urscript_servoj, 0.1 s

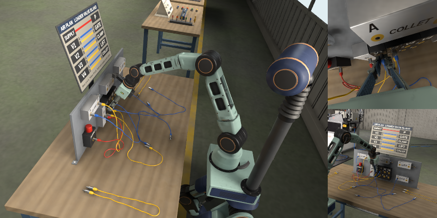R joints 28 27 11 92 5 32 -21, 654 -180 134, 49 -3 -87, -4 -100 1, 12. Torso joints 298. Base. Camera 290 886 955, 6 -81 -59, -98 -15 11
servoj([0.4900, 0.4741, 0.1999, 1.6124, 0.0871, 0.5662, -0.3643])
rq_move(232)
set_torso([0.298])
set_base([0.000, 0.000, 0.0000])

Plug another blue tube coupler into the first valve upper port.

servoj([0.4982, 0.4742, 0.2049, 1.6137, 0.0932, 0.5729, -0.3706])
rq_move(206)
